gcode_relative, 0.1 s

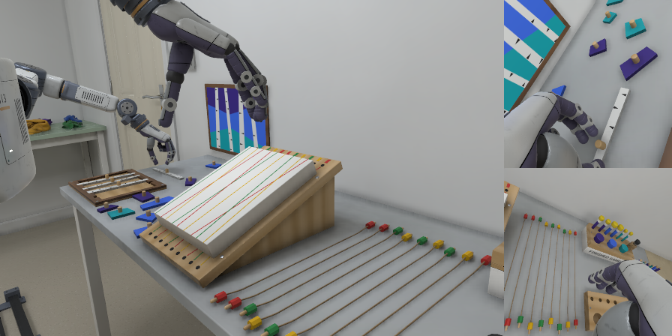R 489 -388 331, 0 0 -100, 100 0 0, 96, tips 15 -12 123, 21 106 124, 4 106 125, -13 107 122, -28 104 102. L 413 549 54, 0 0 -100, -98 19 0, 26, tips 14 -26 124, 24 -68 125, 6 -67 125, -10 -40 66, -21 -39 59. Base. Camera 423 -898 397, 21 94 -27, 97 -24 -5

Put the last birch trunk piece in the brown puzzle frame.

T2 G91 G1 X1.1 Y0.1 Z-0.2 A0.1 B0.4 C0.8 S26.0
